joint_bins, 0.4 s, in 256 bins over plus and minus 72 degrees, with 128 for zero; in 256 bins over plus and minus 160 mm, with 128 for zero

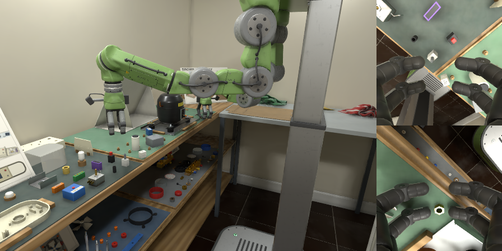R joints 22 -6 31 86 122 145 -33, 438 -342 831, 0 0 -100, -69 72 0, 23, tips 18 -19 131, 18 19 131, -18 20 131, -18 -20 131. L joints 26 -6 81 34 128 140 -124, 496 389 948, 1 -2 -100, 71 -71 3, 35, tips 18 26 131, 18 -25 131, -18 -26 131, -18 25 130. Torso joints 724. Base. Camera -92 1079 1248, 39 -87 -29, -91 -41 2

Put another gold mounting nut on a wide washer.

128 128 128 128 128 128 128 18 128 132 128 128 123 128 128 123 128 128 133 128 128 128 128 128 128 128 128 72 128 128 128 128 128 128 128 128 128 128 128 128 128 128 128 128
